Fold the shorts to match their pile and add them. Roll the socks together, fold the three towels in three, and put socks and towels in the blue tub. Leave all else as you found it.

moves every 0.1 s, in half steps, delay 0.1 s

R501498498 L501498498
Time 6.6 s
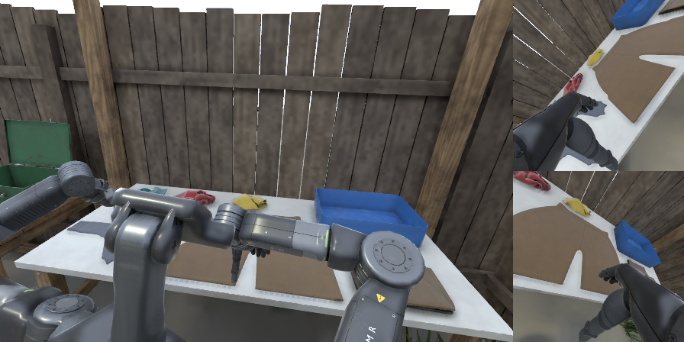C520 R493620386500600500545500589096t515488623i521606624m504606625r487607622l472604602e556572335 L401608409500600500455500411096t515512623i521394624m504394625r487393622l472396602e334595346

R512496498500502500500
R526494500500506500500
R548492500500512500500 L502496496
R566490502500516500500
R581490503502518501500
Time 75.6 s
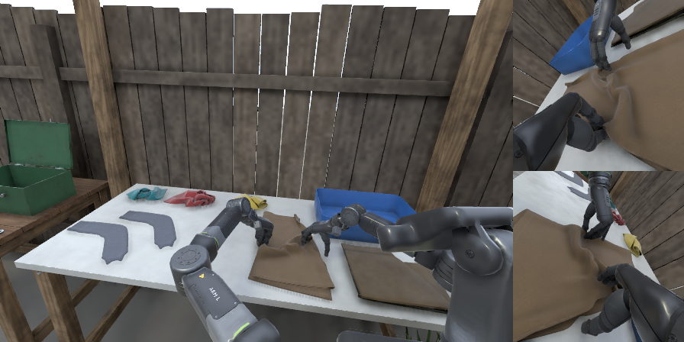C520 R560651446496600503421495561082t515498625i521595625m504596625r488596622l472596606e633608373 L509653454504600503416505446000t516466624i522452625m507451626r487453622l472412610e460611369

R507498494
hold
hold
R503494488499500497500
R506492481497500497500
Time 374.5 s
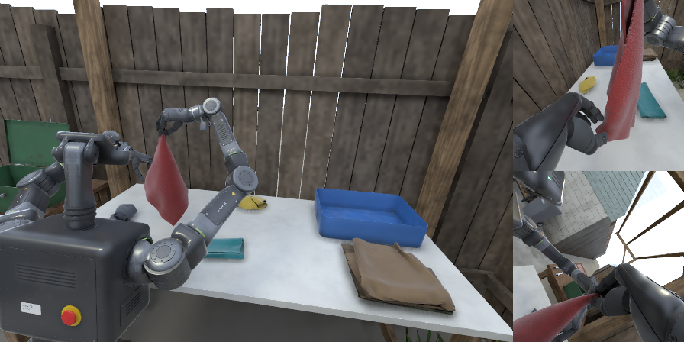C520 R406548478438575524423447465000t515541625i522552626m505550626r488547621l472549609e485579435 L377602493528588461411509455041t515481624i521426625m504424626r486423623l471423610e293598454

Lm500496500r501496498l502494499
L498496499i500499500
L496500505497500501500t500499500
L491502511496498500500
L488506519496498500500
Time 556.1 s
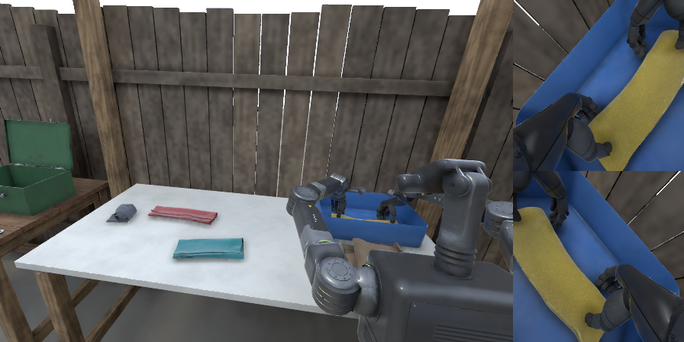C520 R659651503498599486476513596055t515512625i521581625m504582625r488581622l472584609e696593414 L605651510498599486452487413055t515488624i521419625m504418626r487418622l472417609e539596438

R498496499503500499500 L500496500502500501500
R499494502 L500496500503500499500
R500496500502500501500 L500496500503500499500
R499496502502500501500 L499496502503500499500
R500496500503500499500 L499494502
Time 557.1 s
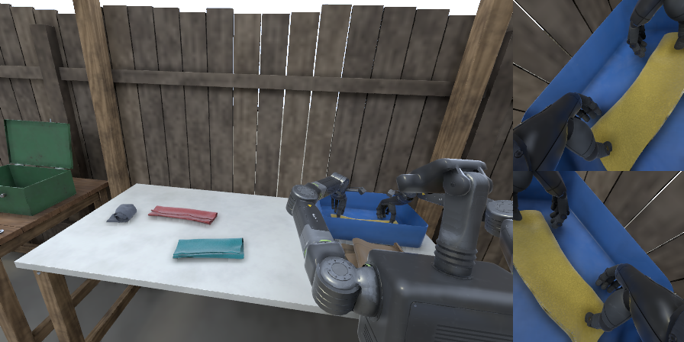C520 R659650505499599490476509597054t515512625i521581625m504581625r488581622l472584609e695592414 L605650512499599490452491413055t515488624i521419625m504419626r487418622l472417609e539596438

R500466506509500499500 L500468506509500499500
R502460505512500498500 L500460504512500498500
R499452502512500498500 L499452502510500498500
R499450497509500499500 L499450497507500499500
R500448496507500499500 L497448497507500499500
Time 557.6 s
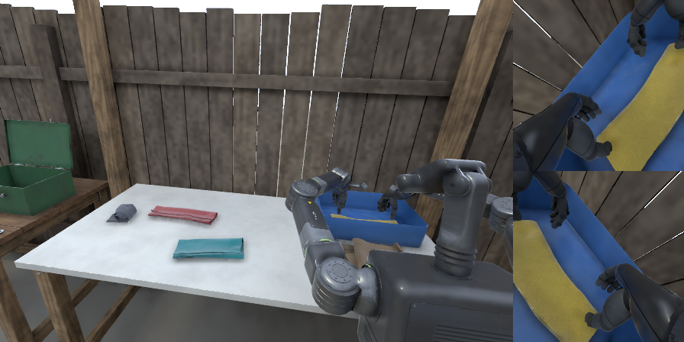C520 R659640507500600499476501597054t515512625i521581625m504581625r488581622l472584609e697587412 L605640514500600498452498412055t515488624i521419625m504419626r487418622l472417609e538590437

R500448494507500499500 L496448494507500499500
R501446492507500499500 L495448491507500499500
R501446487507500499500 L494448489507500499500e490472492
R500450485507500499500 L495448487507500499500
R501454483 L494452484507500499500
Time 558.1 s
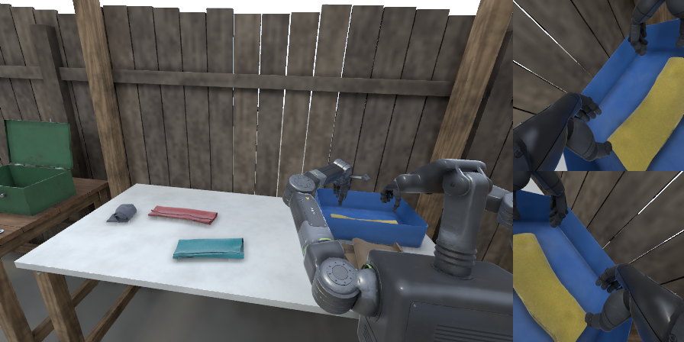C520 R660627505501600505476495597054t515512625i521581625m504581625r488581622l472584609e700581408 L604627512501600504452504412055t515488624i521419625m504419626r487418622l472417609e534583435

R502462484504500500500 L494464484504500500500
R501470487 L495472487
R499484491 L499484491502500501500
L500492496
hold
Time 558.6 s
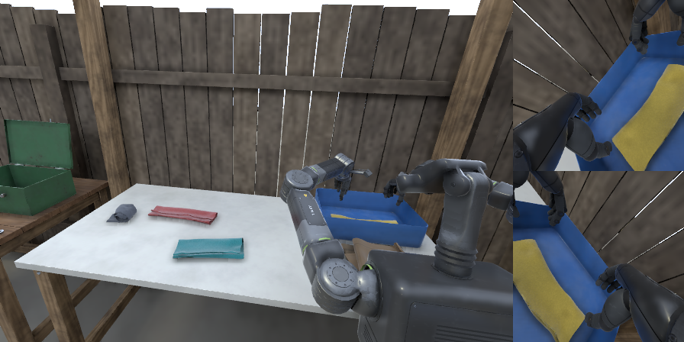C520 R660621503501600507476494597054t515512625i521581625m504581625r488581622l472584609e701578406 L604621510501600507452507412055t515488624i521419625m504419626r487418622l472417609e532581434

hold
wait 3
L500498496
hold
hold
hold
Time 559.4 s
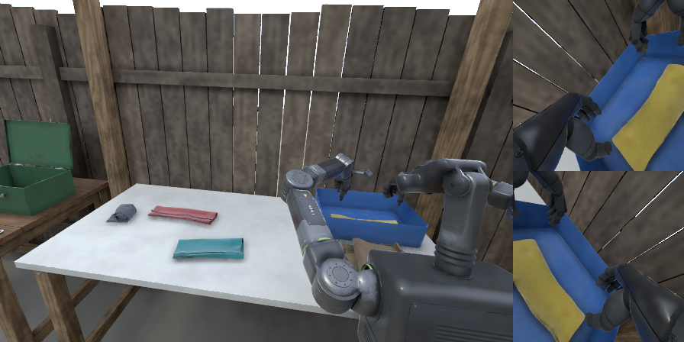C520 R660621503501600507476494597054t515512625i521581625m504581625r488581622l472584609e701578406 L604621510501600507452507412055t515488624i521419625m504419626r487418622l472417609e532580434

B500501500
B500505500
B500511500
B500518500
B500524500
B500529500
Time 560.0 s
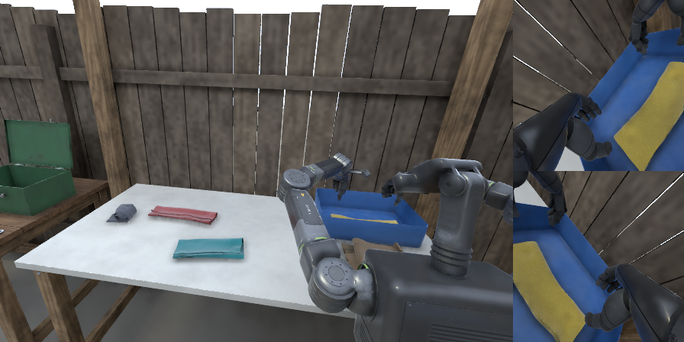C520 R657622503501600507476494597054t515512625i521581625m504581625r488581622l472584609e697578406 L600621510500600507452506412055t515488624i521419625m504419626r487418622l472417609e527580434

R496496498 B500534500
B500540499
B500545499
L496496498 B500550500
B500554500
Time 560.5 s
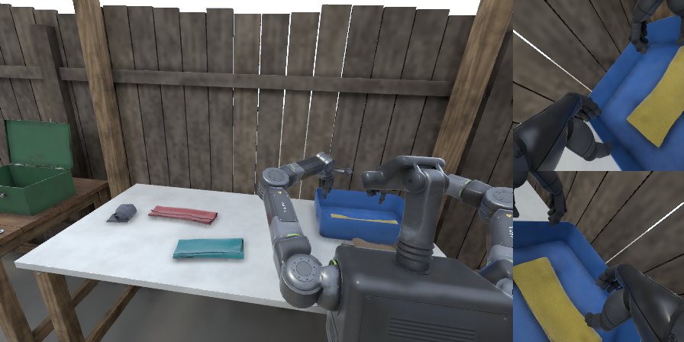C520 R635621506501600507476494597054t515512625i521581625m504581625r488581622l472584609e673578409 L579621513500600507452506412055t515488624i521419625m504419626r487418622l472417609e504580437

B500559500
B499563499
B499566500
L497498497 B500569500
B500571500
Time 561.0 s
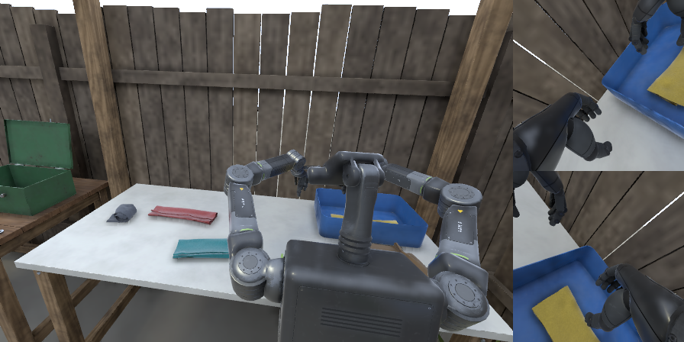C520 R603621510501600507476494597054t515512625i521581625m504581625r488581622l472584609e641578413 L547621517501600507452507412055t515488624i521419625m504419626r487418622l472417609e471580441

B500573499
B500576499
B500576500
B500577500
B500577500
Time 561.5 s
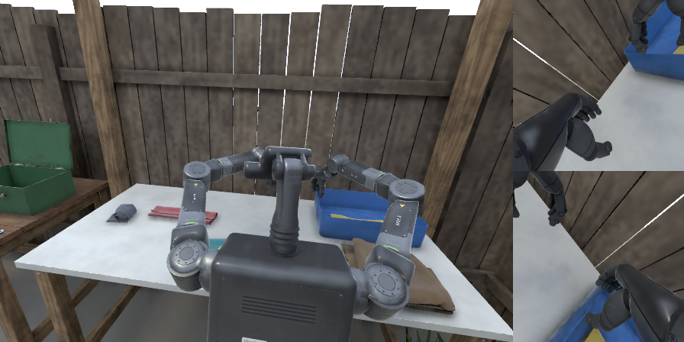C520 R569621514501600507477494597054t515512625i521581625m504581625r488581622l472584609e610578417 L513621522501600507452506413055t515488624i521419625m504419626r487418622l472417609e441580446

B500578499
B499577499
B499576499
B500572500
B500571500
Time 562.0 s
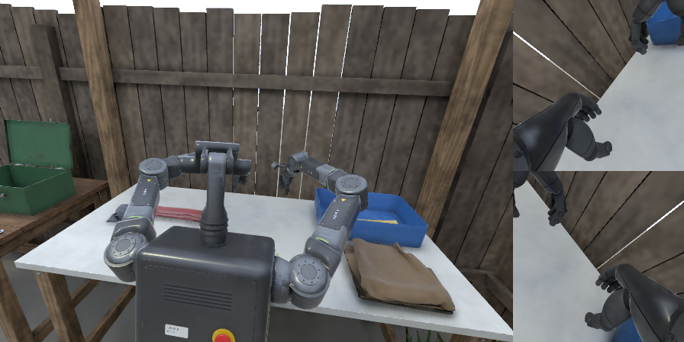C520 R526621520501600507477494597054t515512625i521581625m504581625r488581622l472584609e563578423 L470621527501600507452507413055t515488624i521419625m504419626r487418622l472417609e394580452

B500569500
B500565499
B500562499
B500558500
B500554500
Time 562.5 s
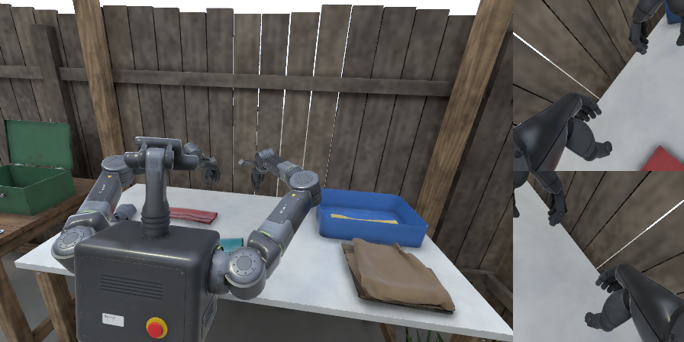C520 R492621524501600507477494597054t515512625i521581625m504581625r488581622l472584609e530578427 L436621532501600507452507413055t515488624i521419625m504419626r487418622l472417609e360580457

B500549500
B500544499
B500539500
B499535500
B499529500
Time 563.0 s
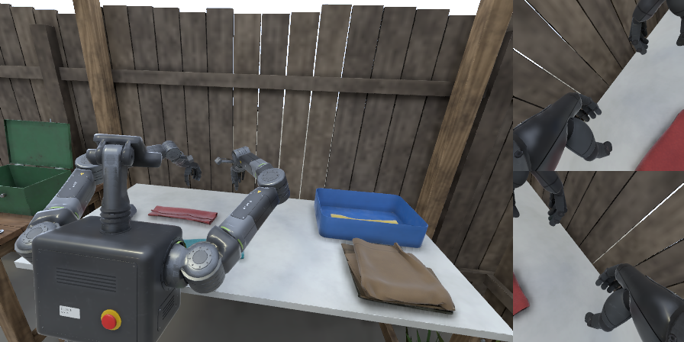C520 R470621527501600507477494597054t515512625i521581625m504581625r488581622l472584609e511578430 L414621535501600507452507413055t515488624i521419625m504419626r487418622l472417609e342580459

B500523500
B501516500
B500510500
B500505500
hold
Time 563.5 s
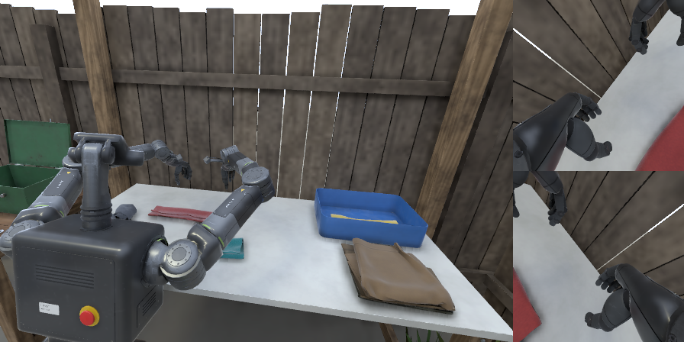C520 R459621529501600507477494597054t515512625i521581625m504581625r488581622l472584609e500578431 L403621537501600507452507413055t515488624i521419625m504419626r487418622l472417609e331580461

hold
hold
hold
hold
R487502490498500499500 L491502490497500501500
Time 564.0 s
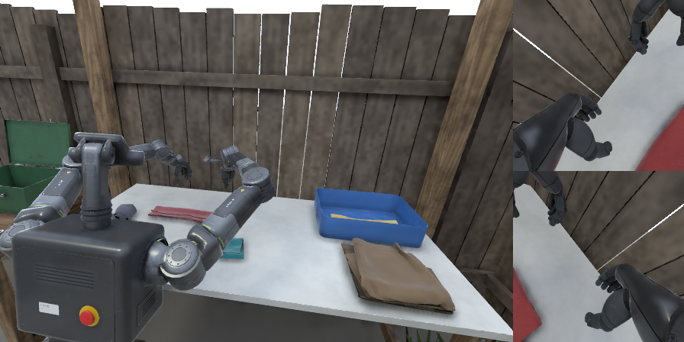C520 R459621529501600507477494597054t515512625i521581625m504581625r488581622l472584609e500578431 L403621536501600507452507413055t515488624i521419625m504419626r487418622l472417609e330580461

R474506480496500500500 L482510482
R460512472494502500500 L472518473495500502500
R450518468492502499500 L466524468490502502500
R445528466490502498500 L462532467488502504500
R447534467487502499500 L464538468488502504500
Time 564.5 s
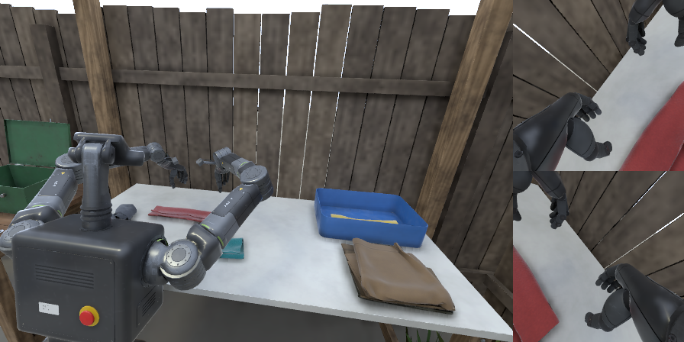C520 R450626523502600501478499598054t515512625i521581625m504581625r488581622l472584609e498577432 L396627530499600501451500413055t515488624i521419625m504419626r487418622l472417609e323582459

R450540470487502499500 L467542471489502506500
R455542473487502499500 L470542474489502506500
R462544478487502499500 L472544480487502505500e484514498
R466546482489502500500 L475546483488502504500
R471550486491500501500 L479548487492500503500
